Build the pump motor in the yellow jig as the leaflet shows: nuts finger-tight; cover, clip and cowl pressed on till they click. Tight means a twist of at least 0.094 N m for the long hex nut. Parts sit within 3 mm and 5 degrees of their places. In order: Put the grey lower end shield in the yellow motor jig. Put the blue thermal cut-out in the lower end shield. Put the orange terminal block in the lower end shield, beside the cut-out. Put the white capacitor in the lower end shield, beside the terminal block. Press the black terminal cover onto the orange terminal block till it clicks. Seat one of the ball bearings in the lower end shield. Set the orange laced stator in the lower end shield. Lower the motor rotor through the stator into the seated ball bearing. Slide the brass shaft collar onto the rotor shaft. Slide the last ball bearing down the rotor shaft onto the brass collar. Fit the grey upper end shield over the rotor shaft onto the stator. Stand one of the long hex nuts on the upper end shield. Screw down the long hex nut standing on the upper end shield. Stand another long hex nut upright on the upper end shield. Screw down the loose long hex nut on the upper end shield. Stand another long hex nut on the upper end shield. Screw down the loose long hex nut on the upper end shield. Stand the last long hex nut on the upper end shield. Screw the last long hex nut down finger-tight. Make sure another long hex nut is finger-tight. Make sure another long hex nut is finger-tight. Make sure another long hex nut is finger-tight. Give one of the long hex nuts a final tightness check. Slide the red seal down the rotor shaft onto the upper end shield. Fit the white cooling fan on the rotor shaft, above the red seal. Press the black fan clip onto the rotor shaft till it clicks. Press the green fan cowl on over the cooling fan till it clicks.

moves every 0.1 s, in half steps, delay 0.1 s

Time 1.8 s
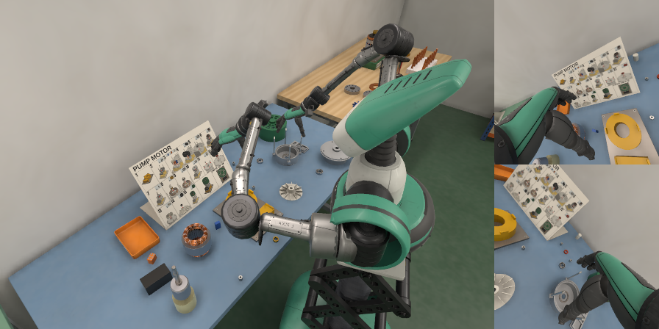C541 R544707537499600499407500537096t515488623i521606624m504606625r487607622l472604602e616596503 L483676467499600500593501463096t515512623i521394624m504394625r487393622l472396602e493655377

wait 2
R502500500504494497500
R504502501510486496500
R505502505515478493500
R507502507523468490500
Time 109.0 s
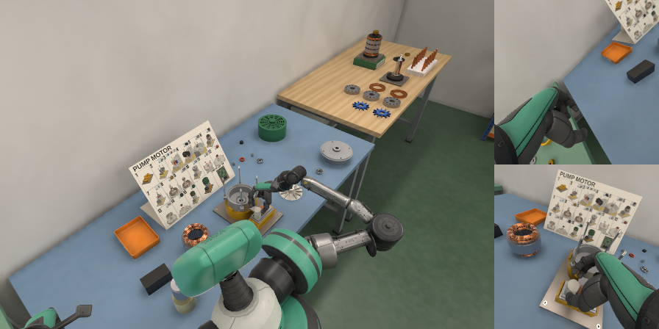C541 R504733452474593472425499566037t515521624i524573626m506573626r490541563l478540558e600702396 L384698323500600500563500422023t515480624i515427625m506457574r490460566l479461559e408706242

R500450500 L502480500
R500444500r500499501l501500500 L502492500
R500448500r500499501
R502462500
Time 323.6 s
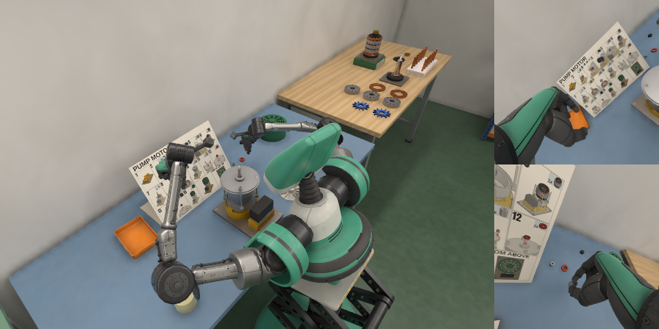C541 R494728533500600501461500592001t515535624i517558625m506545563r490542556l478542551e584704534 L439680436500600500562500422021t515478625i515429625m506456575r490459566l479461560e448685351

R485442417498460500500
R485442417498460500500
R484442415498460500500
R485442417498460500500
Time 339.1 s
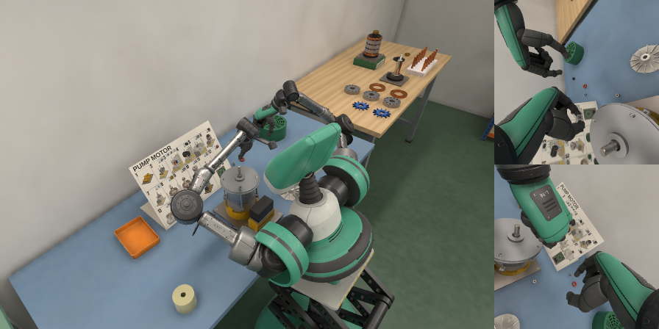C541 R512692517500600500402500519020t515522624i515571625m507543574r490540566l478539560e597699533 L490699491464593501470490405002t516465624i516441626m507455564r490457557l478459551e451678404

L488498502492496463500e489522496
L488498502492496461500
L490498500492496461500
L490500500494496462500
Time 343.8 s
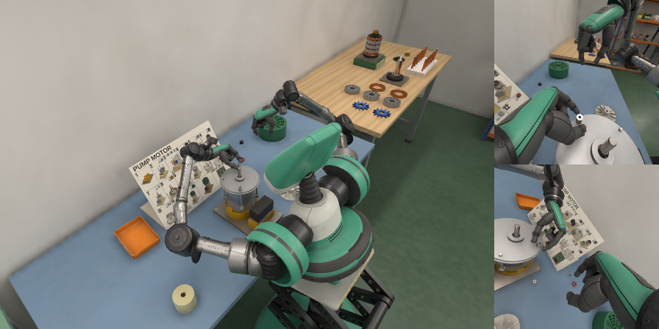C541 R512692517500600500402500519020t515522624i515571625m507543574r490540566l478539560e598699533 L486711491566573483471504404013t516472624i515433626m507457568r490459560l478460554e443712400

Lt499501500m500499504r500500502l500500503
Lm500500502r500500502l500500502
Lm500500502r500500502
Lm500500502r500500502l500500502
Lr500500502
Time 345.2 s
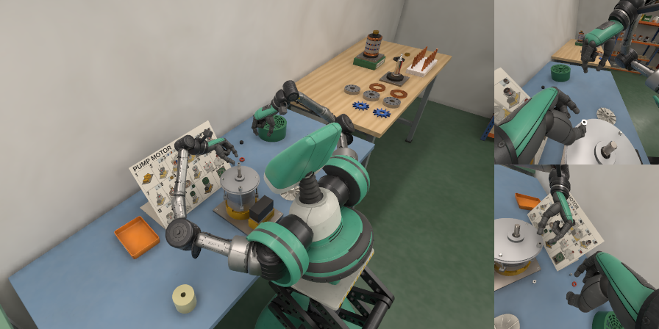C541 R512692517500600500402500519020t515522624i515571625m507543574r490540566l478539560e598699533 L482703492566573483471504404014t515473624i515432626m506456574r490460566l479460559e444708402

hold
hold
hold
R488502486500504500500 L492494489501494504500
R473504470500508500500 L482490475502488510500
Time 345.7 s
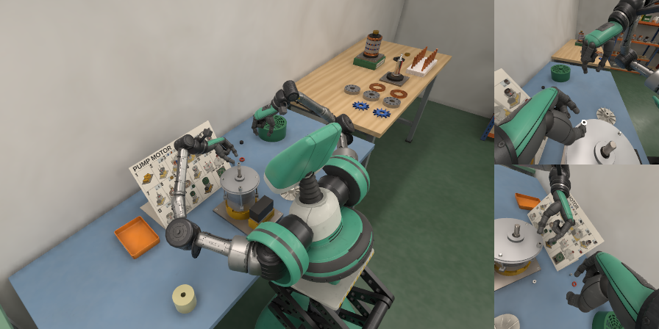C541 R512692517500600500402500519020t515522624i515571625m507543574r490540566l478539560e598699533 L482703492566573483471504404014t515473624i515432626m506456574r490460566l479460559e444708403

R454514451500512500500 L471488456503480516500
R441522439502518500500 L462490443503474520500e480482416
R432530428502520500500 L457488436504470522500
R431532424500520500500 L457488432502468524500
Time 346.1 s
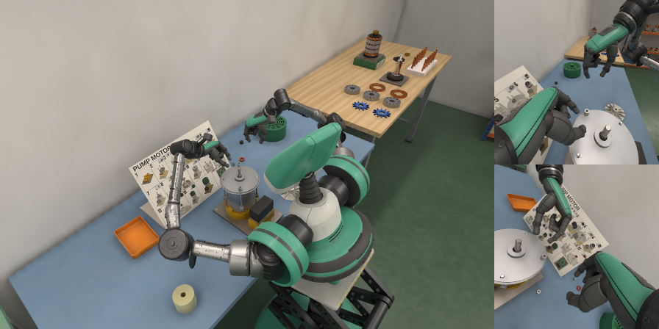C541 R502696507500600500404500529020t515522624i515571625m507543574r490540566l478539560e588698533 L475701483559580494486503401014t515473624i515432626m506456574r490460566l479460559e441705391

R434532428500520502500 L455488432500468524500
R445532434500518502500 L457490432498468525500
R463526449500514502500 L457490434496470525500
R482520464500508502500 L457490434494470525500e513476427
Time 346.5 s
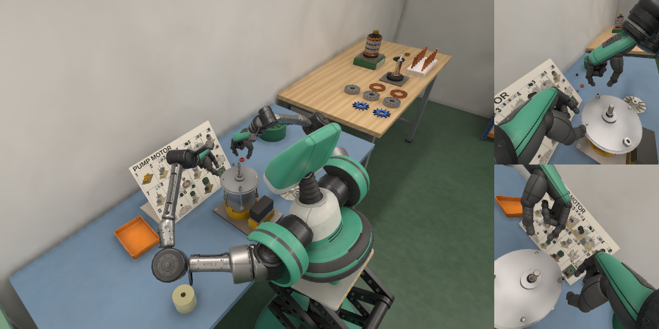C541 R489703493500600500409500542020t515522624i515571625m507543574r490540566l478539560e571695532 L465700470544589507509503400014t515473624i515432626m506456574r490460566l479460559e440702372

R495510481500504500500 L457490434492468526500
R501504494 L457488434492468524500
R502500500500500500500 L457492436490468524500
L456492438490468524500
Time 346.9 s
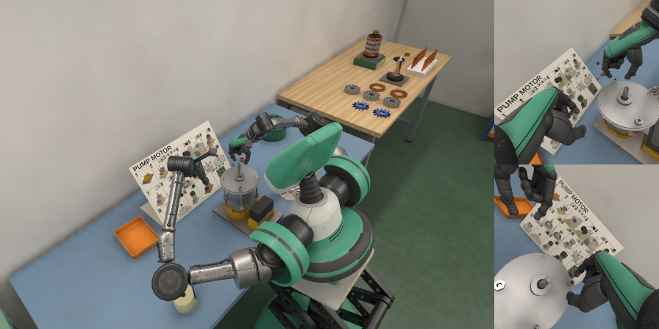C541 R488705489500600500410500544020t515522624i515571625m507543574r490540566l478539560e567694530 L455698457526596511531502405014t515473624i515432626m506456574r490460566l479460559e443698358

L456490438487470522500
L455490436487470520500
L458494440485470521500
R500500500 L463496447487474518500
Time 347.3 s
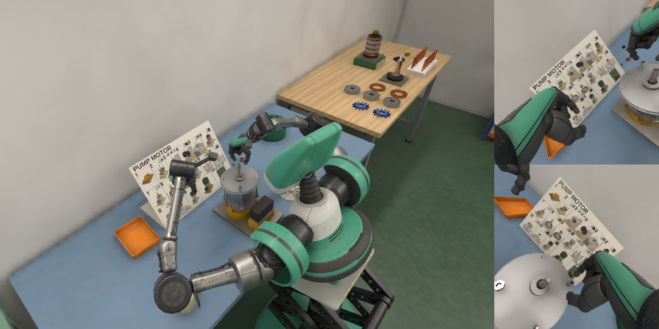C541 R488705489500600500410500544020t515522624i515571625m507543574r490540566l478539560e567695531 L445697444509599507552501414014t515473624i515432626m506456574r490460566l479460559e446696350

L474502462488480514500
L482508475491488508500
L492508487495494505500
hold
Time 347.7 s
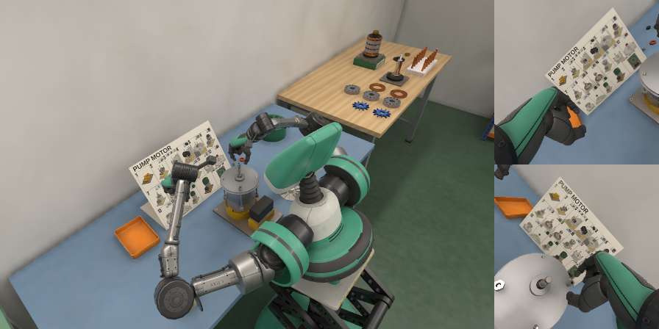C541 R488705489500600500410500544020t515522624i515571625m507543574r490540566l478539560e567695531 L440698436501600500562500422014t515473624i515432626m506456574r490460566l479460559e447696346

hold
hold
hold
R504510499
R506520501
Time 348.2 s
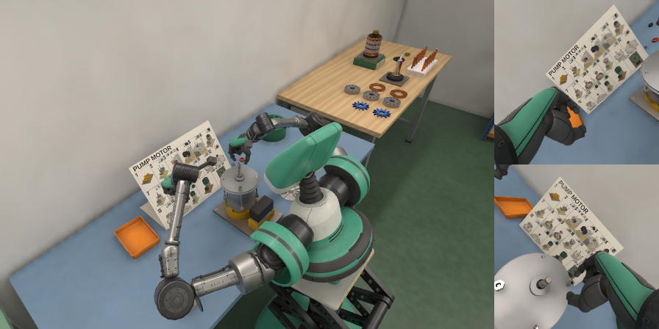C541 R488705489500600500410500544020t515522624i515571625m507543574r490540566l478539560e567695531 L440698436500600500563500422014t515473624i515432626m506456574r490460566l479460559e448696346

R504526501
R502522502
R500514500
hold
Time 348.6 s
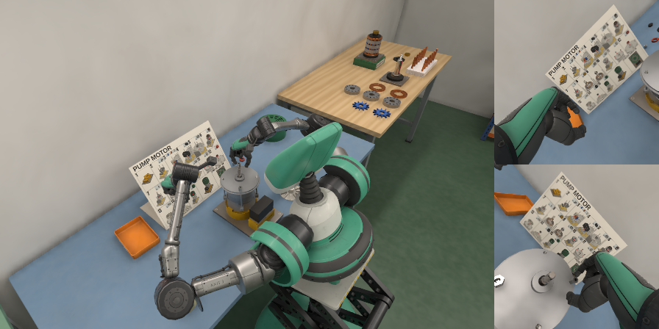C541 R489710490500600500410500544020t515522624i515571625m507543574r490540566l478539560e569697531 L440698436500600500563500422014t515473624i515432626m506456574r490460566l479460559e448696346

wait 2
R504500499
R508500497
R511500494
R512500498
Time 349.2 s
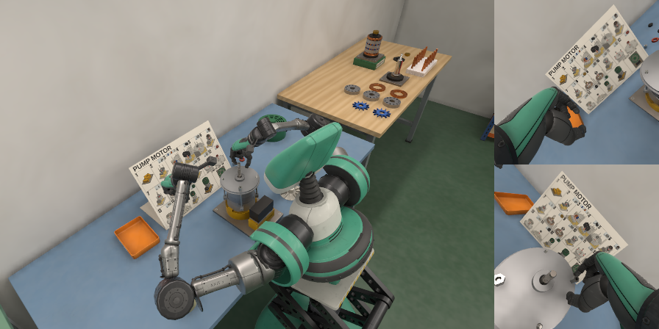C541 R489710489500600500410500544021t515522624i515572625m507544574r490540566l478539560e569697531 L440698436500600500563500422014t515473624i515432626m506456574r490460566l479460559e448696346

R512500502i500497500
R513500506i500495500
R513498504i500493499
R512498502
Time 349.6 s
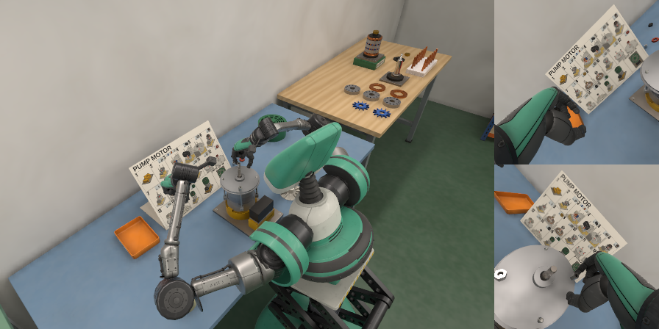C541 R491710490500600500410500544023t515522624i515576626m507544574r490540566l478539560e571698532 L440698436500600500563500422014t515473624i515432626m506456574r490460566l479460559e447696346

R514500498i501491499
R514500496i501491499
R513498492i501491499
R510498488i502491499
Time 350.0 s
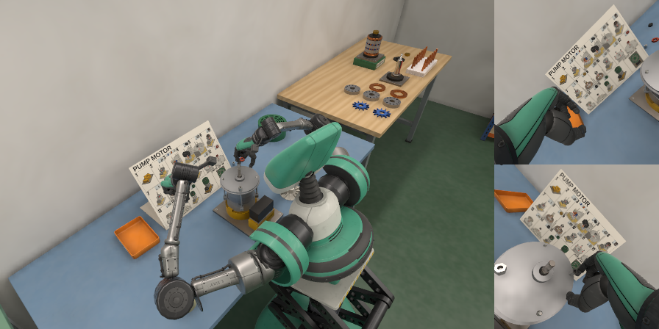C541 R493710490500600500410500544021t515522624i514574626m507544574r490540566l478539560e573698532 L440698436500600500563500422014t515473624i515432626m506456574r490460566l479460559e447696346

R508500485i502493499
R504500485
R500500486i501500500
R498500488i500503500
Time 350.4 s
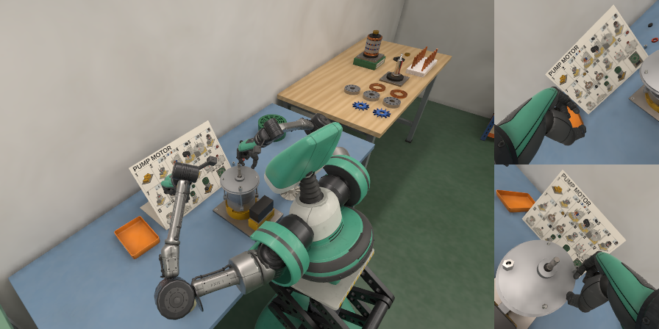C541 R495710488500600500410500544017t515522624i516565624m507544574r490540566l478539560e573698532 L440698436500600500563500422014t515473624i515432626m506456574r490460566l479460559e448696346

R496500488i499505501
R492498491i499506501
R491498493i499506501
R489500496i499506501
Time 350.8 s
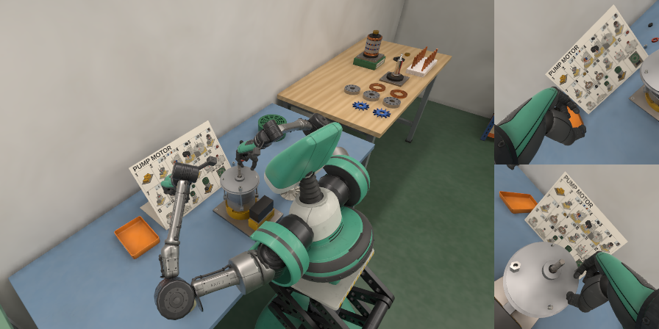C541 R494710486500600500410500544018t515522624i516567625m507544574r490540566l478539560e571697532 L440698436500600500563500422014t515473624i515432626m506456574r490460566l479460559e448696346

R488502500i499506501
R486500504i499506500
R489500508
R489500510i498506500
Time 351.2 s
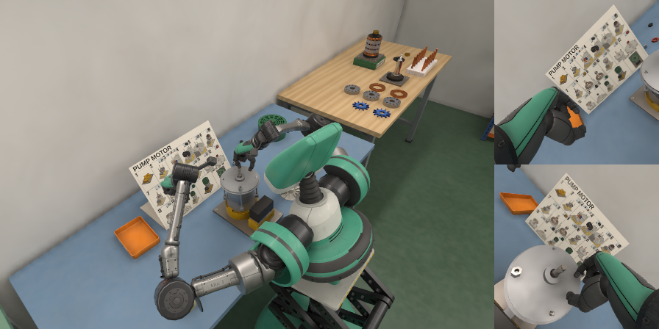C541 R492710485500600500410500544019t515522624i516569625m507544574r490540566l478539560e569697531 L440698436500600500563500422014t515473624i515432626m506456574r490460566l479460559e448696346

R492500511i498506501
R496500515
R501500516
R503500518
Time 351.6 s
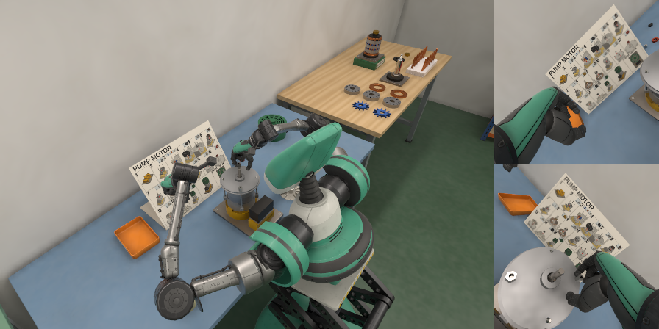C541 R490710486500600500410500543021t515522624i515574626m507544574r490540566l478539560e569697531 L440698436500600500563500422014t515473624i515432626m506456574r490460566l479460559e448696346

R507498515i499499500
R508498511i499497499
R511500506i500495499
R511500504i500495499
